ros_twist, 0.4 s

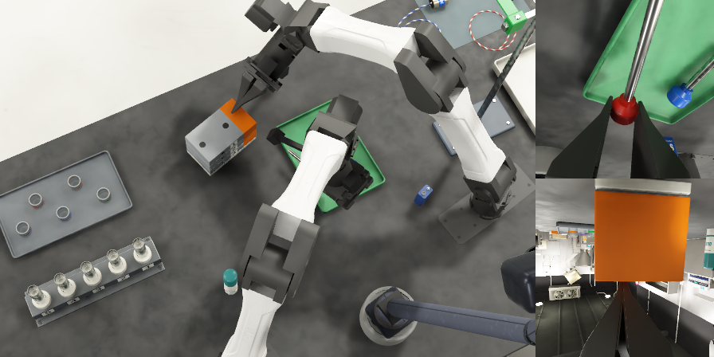R 474 1 85, -19 92 -35, -94 -28 -22, 0. L 263 -63 49, -26 -16 -95, 20 -97 11, 24. Camera -112 407 1620, 27 -23 -94, -59 -80 3

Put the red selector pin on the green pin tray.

right_twist: {linear: {x: 0.000, y: 0.000, z: 0.000}, angular: {x: 0.00, y: 0.00, z: 0.00}}
right_gripper: {position: 0.000}
left_twist: {linear: {x: 0.001, y: -0.005, z: -0.003}, angular: {x: -0.01, y: -0.03, z: -0.05}}
left_gripper: {position: 0.022}
